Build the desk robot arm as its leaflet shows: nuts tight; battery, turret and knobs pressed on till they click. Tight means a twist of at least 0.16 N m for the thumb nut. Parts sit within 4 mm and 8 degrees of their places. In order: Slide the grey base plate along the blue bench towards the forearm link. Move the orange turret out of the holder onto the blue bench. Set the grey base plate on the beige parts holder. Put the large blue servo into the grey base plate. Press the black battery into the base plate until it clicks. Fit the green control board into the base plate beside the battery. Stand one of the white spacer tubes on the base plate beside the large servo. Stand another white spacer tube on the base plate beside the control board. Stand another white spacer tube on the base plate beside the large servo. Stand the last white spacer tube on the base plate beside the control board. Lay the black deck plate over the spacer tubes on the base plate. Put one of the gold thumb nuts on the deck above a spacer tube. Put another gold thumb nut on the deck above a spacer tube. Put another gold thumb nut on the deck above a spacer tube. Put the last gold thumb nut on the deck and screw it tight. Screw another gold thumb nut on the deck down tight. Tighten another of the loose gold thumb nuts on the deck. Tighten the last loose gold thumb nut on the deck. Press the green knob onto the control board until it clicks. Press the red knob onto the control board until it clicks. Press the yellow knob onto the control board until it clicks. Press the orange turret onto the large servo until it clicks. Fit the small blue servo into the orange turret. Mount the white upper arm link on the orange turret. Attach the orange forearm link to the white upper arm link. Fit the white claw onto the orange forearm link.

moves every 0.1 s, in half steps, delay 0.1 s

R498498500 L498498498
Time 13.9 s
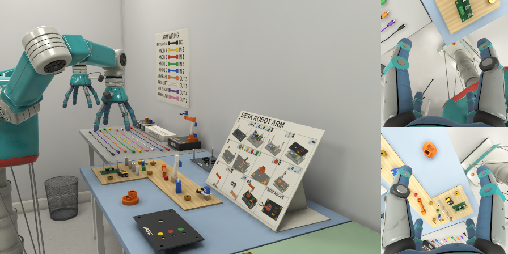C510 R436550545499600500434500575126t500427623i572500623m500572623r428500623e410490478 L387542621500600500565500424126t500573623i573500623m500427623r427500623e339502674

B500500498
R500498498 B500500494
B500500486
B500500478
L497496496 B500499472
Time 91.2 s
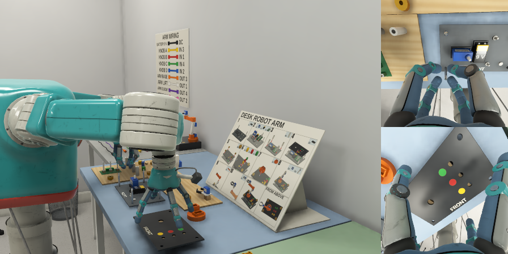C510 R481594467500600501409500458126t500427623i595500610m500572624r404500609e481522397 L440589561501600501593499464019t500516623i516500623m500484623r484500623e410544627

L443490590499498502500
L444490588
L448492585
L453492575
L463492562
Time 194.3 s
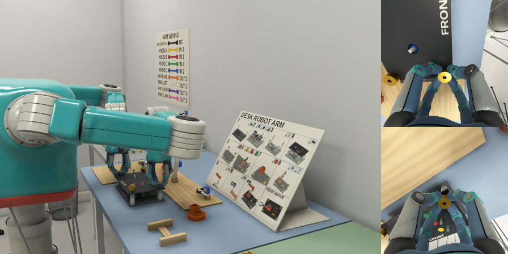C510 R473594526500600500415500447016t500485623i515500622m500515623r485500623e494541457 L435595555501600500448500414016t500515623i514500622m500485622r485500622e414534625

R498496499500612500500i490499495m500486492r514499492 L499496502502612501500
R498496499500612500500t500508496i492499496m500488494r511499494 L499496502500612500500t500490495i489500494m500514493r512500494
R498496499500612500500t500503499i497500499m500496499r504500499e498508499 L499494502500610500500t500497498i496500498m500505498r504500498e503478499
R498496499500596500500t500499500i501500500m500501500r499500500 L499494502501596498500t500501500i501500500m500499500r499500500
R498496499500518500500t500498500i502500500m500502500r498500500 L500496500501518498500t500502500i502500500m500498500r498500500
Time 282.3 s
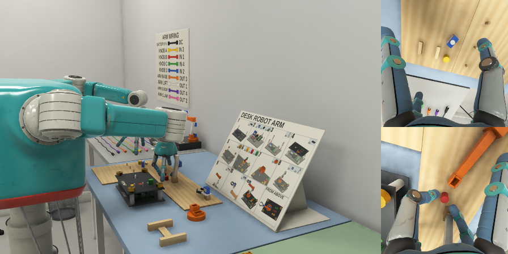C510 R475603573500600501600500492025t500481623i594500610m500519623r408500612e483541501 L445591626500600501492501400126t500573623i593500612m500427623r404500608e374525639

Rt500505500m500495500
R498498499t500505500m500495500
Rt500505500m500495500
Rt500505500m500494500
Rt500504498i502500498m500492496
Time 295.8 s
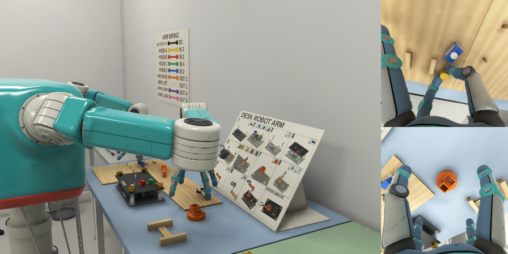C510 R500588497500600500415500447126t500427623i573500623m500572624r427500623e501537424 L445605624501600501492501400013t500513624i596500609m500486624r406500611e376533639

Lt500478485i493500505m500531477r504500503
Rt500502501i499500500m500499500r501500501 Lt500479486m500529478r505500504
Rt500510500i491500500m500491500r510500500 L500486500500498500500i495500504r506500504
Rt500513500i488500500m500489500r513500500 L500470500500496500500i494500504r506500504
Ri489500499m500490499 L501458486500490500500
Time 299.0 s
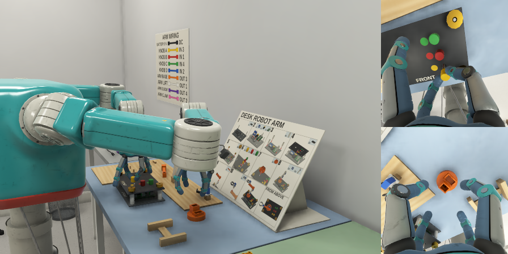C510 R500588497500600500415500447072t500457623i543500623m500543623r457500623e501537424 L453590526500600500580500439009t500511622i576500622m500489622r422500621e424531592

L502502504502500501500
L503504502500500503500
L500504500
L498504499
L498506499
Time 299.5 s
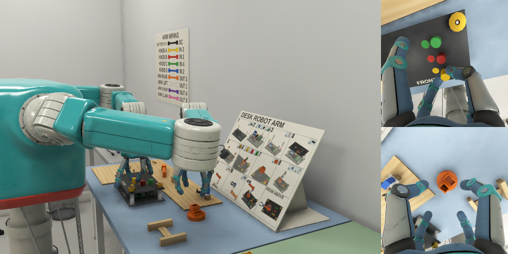C510 R500588497500600500415500447072t500457623i543500623m500543623r457500623e501537424 L453591527499600500580501439009t500511622i576500622m500489622r422500621e424531593

L498508499
L500508500
L500508500
L498506499
L498504499
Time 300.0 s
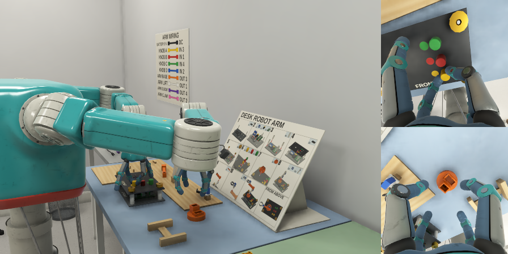C510 R500588497500600500415500447072t500457623i543500623m500543623r457500623e501537424 L453594527499600500580501439009t500511622i576500622m500489622r422500621e424533592

Lt500479486m500528480r501500500
R498498499
hold
Lr501500500
Rt500501500i499500500m500499500r501500500 Lt500481487m500527481
Rt500509500i491500500m500491500r509500500 Lt500490494m500514492
Rt500512500i488500500m500488500r512500500 Lt500501500m500501500r499500500
Rt500512500i488500500m500488500r512500500 Lt500502500m500499500
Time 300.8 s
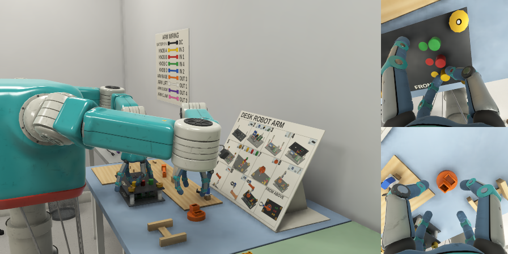C510 R500588497500600500415500447069t500459623i541500623m500541623r459500623e501537424 L453594527499600500580501439009t500511622i576500622m500488622r424500622e424533592

Rt500512500i488500500m500488500r512500500 Lt500503500m500498500
Rt500504499i495500499m500495499r505500499 Lt500503500m500497500
Rt500511496i484500494m500484494r516500494 Lt500503500m500497500
Rt500502499i497500499m500497499r503500499 Li501500499r499500499
Rt500509497i487500496m500487496r513500496 Lt500502500i510500495m500498500r490500494
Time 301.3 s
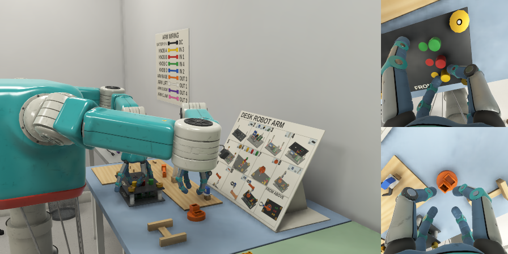C510 R500588497500600500415500447038t500474622i525500622m500526622r475500622e501537424 L453595527499600500580501439017t500515623i576500622m500485623r423500621e424533592

Rt500499502i503500503m500503503r497500503 Li514500492m500498500r488500493
Rt500503500i494500499m500494499r506500499 Lt500502500i513500493r486500491
Rt500510496i485500493m500485493r515500493 Li510500493r489500492
Rt500498502i504500502m500504502r496500502 Li508500494r492500494
Rt500495502 Li506500495r495500496
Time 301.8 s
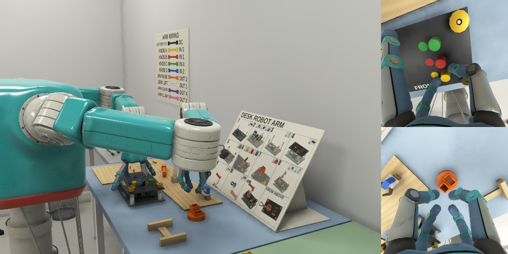C510 R500588497500600500415500447020t500482621i515500620m500516620r485500620e501537424 L453594527499600500580501439022t500518623i590500614m500482623r409500613e424533592

Rm500512505
Lr499500499
Lt500501500m500498500r499500499
Ri501500500r499500500 L497488500t500506500m500493500
L497472500
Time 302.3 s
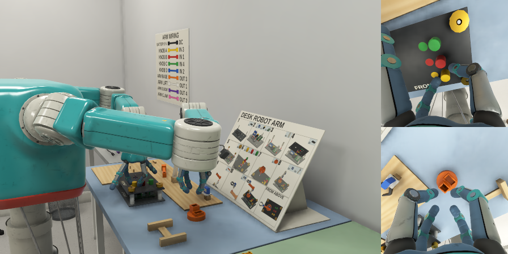C510 R500588497500600500415500447033t500477623i523500623m500523623r477500623e501537424 L453594527499600500580501439023t500518623i596500609m500482623r404500609e424533592

L500462507500506500500
L499462519500514500500
L496474546500520500500
L496490576500524500500
L493498594500526500500
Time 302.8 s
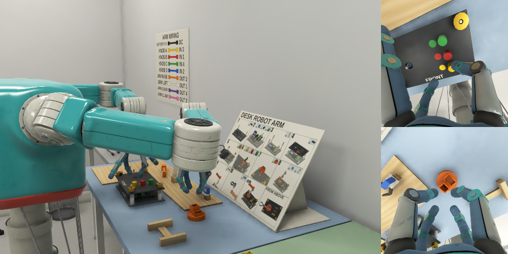C510 R500588497500600500415500447033t500477623i523500623m500523623r477500623e501537424 L453587532499600501574501432035t500524623i596500609m500475623r404500608e422529597

L493500601500528500500
L495500602500530500500
L495500602500530500500
L495500602500530500500
L495500602500530500500
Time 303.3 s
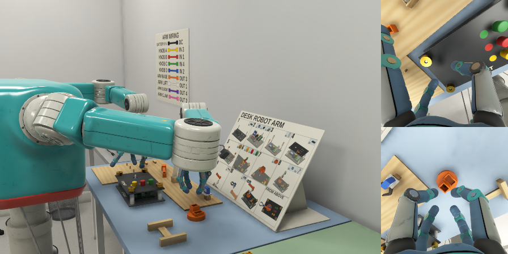C510 R500588497500600500415500447033t500477623i523500623m500523623r477500623e501537424 L452588559499600500553501415036t500524623i596500609m500475623r404500608e409528617

L493500601500530500500
L493500601500528500500
L495500602500528500500
L495500602501530498500
L494500600501530498500
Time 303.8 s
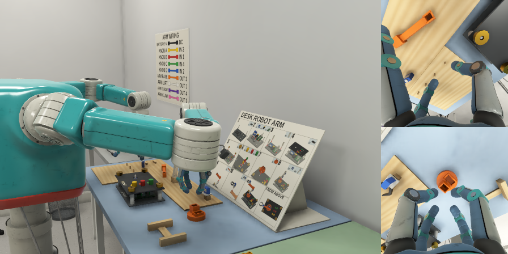C510 R500588497500600500415500447033t500477623i523500623m500523623r477500623e501537424 L451588588500600500528500404036t500524623i596500609m500475623r404500608e393527631

L493498594500528500500
L496498581500524500500
L496498566500518500500
L496498546500514500500
L498498530501510498500
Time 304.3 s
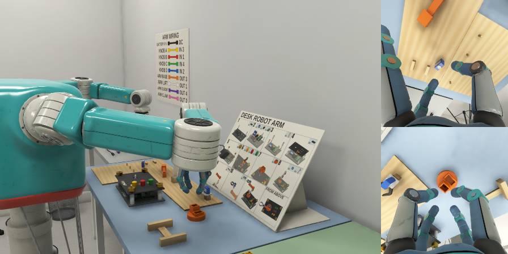C510 R500588497500600500415500447033t500477623i523500623m500523623r477500623e501537424 L450589611500600500505500400036t500524623i596500609m500475623r404500608e382527637

L498498516
hold
hold
R498500499
R500516500
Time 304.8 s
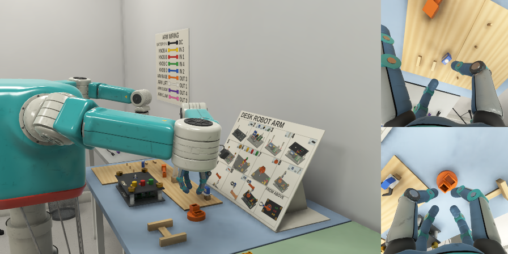C510 R500588497500600500415500447033t500477623i523500623m500523623r477500623e501537424 L450589616501600500501500400036t500524623i596500609m500475623r404500608e380527637

R500534500
R500546500
R501552498500498500500t500503500i495500500m500496500r505500500
R501542498t500504500m500495500
R498526499t500504500i494500500m500495500r506500500
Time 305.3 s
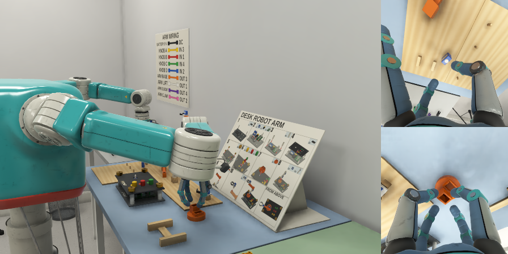C510 R501599497500600500415500447030t500478623i522500623m500522623r478500623e500542424 L450589616501600500501500400036t500524623i596500609m500475623r404500608e380527637

R498510499t500504501i494500500m500495500r506500500
Rt500504501i494500500m500495500r506500500
Rt500505500i494500500m500495500r506500500
Rt500506500i494500500m500494500r506500500
Rt500506497i493500496m500493496r508500496
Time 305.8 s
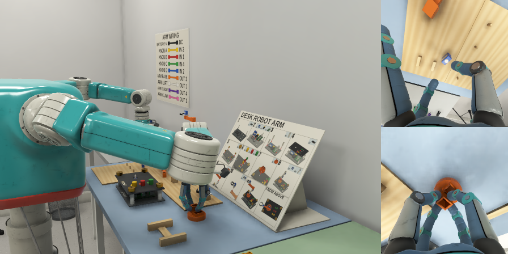C510 R501601497500600500415500447020t500483624i515500624m500517624r485500624e499544424 L450589616501600500501500400036t500524623i596500609m500475623r404500608e380527637

Rt500515491i479500486m500478487r521500486
Rt500524483i468500474m500467475r532500474
Rt500526482i465500471m500465472r535500471
R498494499t500525483i466500473r534500473
R498480499501496498500
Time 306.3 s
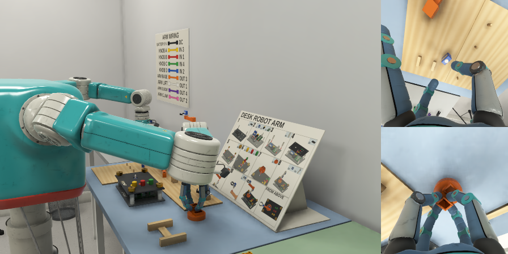C510 R501601497500600500415500447016t500485623i513500623m500515623r487500623e499544424 L450589616501600500501500400036t500524623i596500609m500475623r404500608e380527637

R499462502501490498500
R496446502500478500500
R494438505500468500500
R483444517500464500500
R468456531500462500500
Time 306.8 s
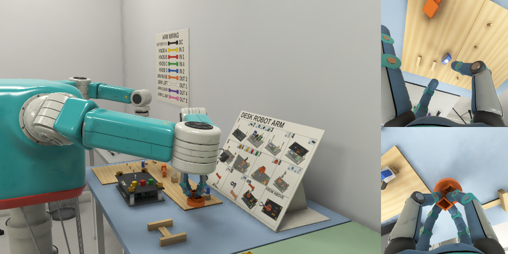C510 R500590498500600500427501432016t500485623i513500623m500515623r487500623e500539424 L450589616501600500501500400036t500524623i596500609m500475623r404500608e380527637

R450470548500462500500
R439480560500462500500
R435486562500464500500
R436490560500464500500
R438492558500462500500
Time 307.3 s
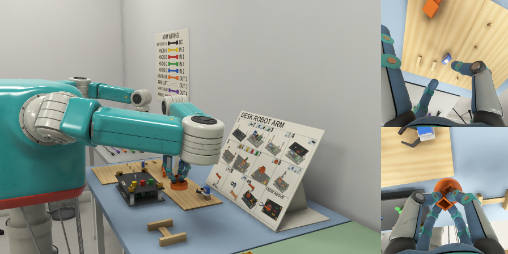C510 R486584512500600500455500411016t500485623i513500623m500515623r487500623e504539440 L450589616501600500501500400036t500524623i596500609m500475623r404500608e380527637

R439492560500462500500
R438492561500462500500
R439492560503464500500
R439492560503464500500
R439492560500464500500
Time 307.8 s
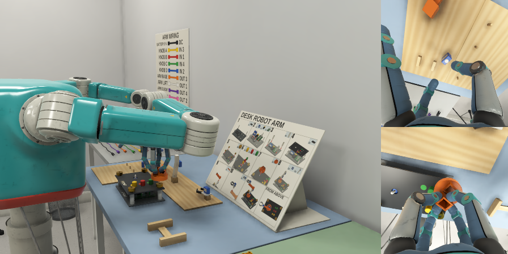C510 R469582528500600501489501401016t500485623i513500623m500515623r487500623e503540462 L450589616501600500501500400036t500524623i596500609m500475623r404500608e380527637

R438492561500462500500
R438492558500462500500
R440490555501464498500
R445492552503468500500
R458502541502472501500
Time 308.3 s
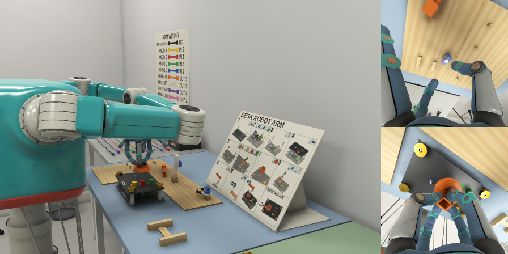C510 R453581545501600501524500403016t500485623i513500623m500515623r487500623e495539484 L450589616501600500501500400036t500524623i596500609m500475623r404500608e380527637

R472512529500476500500
R485518514500484500500
R495518504
R500510497503498500500
hold
